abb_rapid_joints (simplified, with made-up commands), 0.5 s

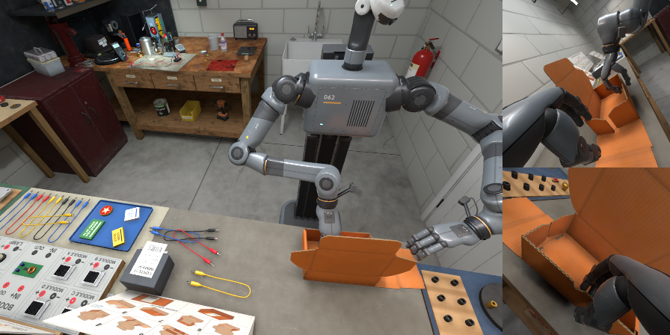R joints 28 39 -62 124 16 -85 68, 448 -26 48, -13 0 -99, 98 15 -13, 27, tips 17 27 123, 26 70 124, 6 70 124, -15 72 121. L joints 5 70 -12 113 119 -51 -60, 497 226 125, 14 -39 -91, -32 85 -41, 41, tips 17 -18 124, 26 -76 125, 6 -76 124, -15 -76 121. Torso joints 724. Base. Camera 920 -190 831, -70 -15 -70, -16 99 -4
T_ROB_R: MoveAbsJ [28.2,38.6,-62.0,123.9,15.6,-85.0,67.8], v10, fine, tool0;
T_ROB_R: g_MoveTo 26.5;
T_ROB_R: Set_thumb [17.4,26.9,123.0];
T_ROB_R: Set_index [25.6,69.7,124.2];
T_ROB_R: Set_middle [5.6,70.1,124.2];
T_ROB_R: Set_ring [-14.8,71.7,121.1];
T_ROB_L: MoveAbsJ [5.2,70.2,-12.0,113.1,119.1,-50.9,-60.0], v10, fine, tool0;
T_ROB_L: g_MoveTo 41.3;
T_ROB_L: Set_thumb [16.7,-17.9,123.8];
T_ROB_L: Set_index [26.2,-75.8,125.0];
T_ROB_L: Set_middle [5.6,-75.7,124.3];
T_ROB_L: Set_ring [-15.2,-76.1,121.0];
Set_torso [723.8];
Set_base [0.0,0.0,0.0];

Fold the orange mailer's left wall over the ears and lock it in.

T_ROB_R: MoveAbsJ [28.2,38.6,-61.9,124.0,15.7,-85.0,67.9], v10, fine, tool0;
T_ROB_R: g_MoveTo 19.9;
T_ROB_R: Set_thumb [17.1,28.3,123.1];
T_ROB_R: Set_index [25.6,65.8,124.3];
T_ROB_R: Set_middle [5.6,64.8,125.0];
T_ROB_R: Set_ring [-14.5,63.0,121.2];
T_ROB_L: g_MoveTo 42.0;
T_ROB_L: Set_thumb [16.5,-17.2,123.7];
T_ROB_L: Set_index [25.8,-76.0,125.0];
T_ROB_L: Set_middle [5.6,-75.9,124.4];
T_ROB_L: Set_ring [-15.5,-76.4,121.0];
